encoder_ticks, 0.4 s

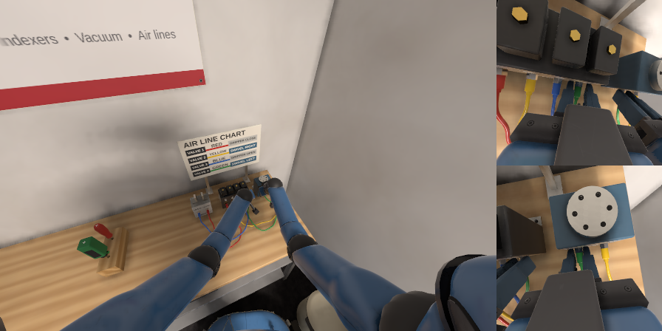R joints -4 30 57 5 -58 -16, 716 -148 941, 49 12 -86, 30 -95 4, 16. L joints -27 32 52 -14 -53 53, 683 -43 942, 56 -7 -83, 28 -92 27, 22. Torso joints 817. Base. Camera 112 -6 1748, 72 -6 -69, -8 -100 0
1997,2389,2700,2108,1393,1872,16,1742,2416,2641,1893,1449,2656,22,817,0,0,2048

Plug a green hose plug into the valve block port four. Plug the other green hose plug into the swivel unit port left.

2004,2355,2811,2109,1315,1873,28,1730,2380,2753,1890,1370,2649,28,817,0,0,2048
